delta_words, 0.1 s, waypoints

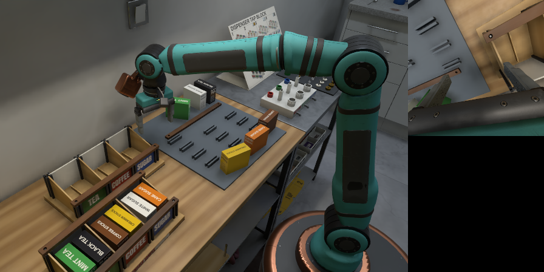R -126 660 898, 0 100 0, -78 0 -62, 104. Camera 780, 3 62 79, 100 -5 0

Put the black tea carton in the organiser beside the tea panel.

R right 41 down 1 away 88 ccw 34
